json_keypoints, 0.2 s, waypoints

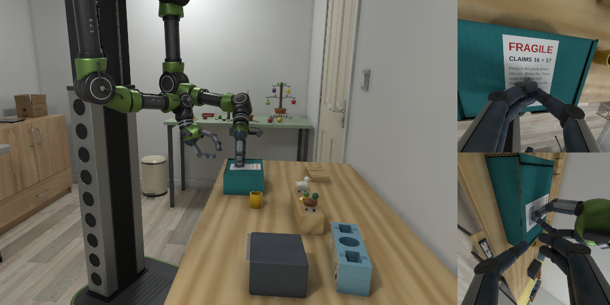R 360 65 130, 88 -3 -48, 47 31 83, 15, tips 0 -17 146, 12 16 147, -12 15 147. L 451 91 89, 7 -19 -98, 35 -91 21, 0, tips 0 6 145, 12 -2 145, -12 -3 146. Base. Camera 923 -987 423, -42 87 -24, 90 44 1
{"right": {"points": [254.7, 68.4, 187.7, 351.5, 59.3, 115.1, 368.0, 70.3, 144.5], "thumb": [0.0, -17.0, 145.5], "index": [11.5, 15.9, 146.7], "middle": [-11.5, 15.3, 146.6]}, "left": {"points": [442.2, 114.4, 206.3, 454.6, 82.0, 91.0, 447.5, 100.3, 86.9], "thumb": [0.0, 6.2, 144.6], "index": [11.5, -2.2, 145.3], "middle": [-11.5, -2.6, 145.9]}, "base": [0.0, 0.0, 0.000]}

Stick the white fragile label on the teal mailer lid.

{"right": {"points": [254.1, 68.3, 187.7, 350.8, 59.1, 115.0, 367.6, 70.2, 144.8], "thumb": [0.0, -17.2, 145.6], "index": [11.5, 16.3, 146.6], "middle": [-11.5, 15.5, 146.8]}, "left": {"points": [441.6, 114.6, 198.3, 454.1, 82.2, 83.0, 447.1, 100.4, 78.9], "thumb": [0.0, 4.8, 144.2], "index": [11.5, -1.9, 145.2], "middle": [-11.5, -2.1, 145.6]}, "base": [0.0, -0.1, 0.000]}
